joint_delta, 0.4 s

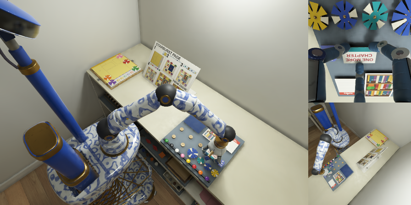R joints 29 50 -32 81 29 58 -127, 418 -417 46, 0 0 -100, 51 86 0, 45, tips 0 -29 146, 26 13 146, -28 16 147. Torso joints 487. Base. Camera -63 -453 983, 42 45 -79, 72 -69 0

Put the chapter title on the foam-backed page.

R497483494492488523508485t500503499i495499499m507496498
